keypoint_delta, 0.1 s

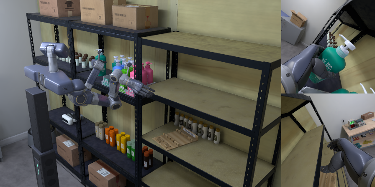R 60 653 1727, 80 48 35, 40 0 -92, 77, tips 15 0 124, 21 93 125, 4 92 126, -13 93 122, -27 93 108. L -345 639 2369, 40 22 89, 91 0 -41, 79, tips 14 0 125, 20 -93 125, 3 -95 125, -13 -96 122, -28 -89 109. Base. Camera 1139, 0 37 93, 100 0 0

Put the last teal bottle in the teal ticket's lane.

R500500500497500503501500495t500500500i500501500m500501500r500501500l500501500 L488479495507499483544498490t502453493i500525499m501510500r502506500l501498499 B500500500
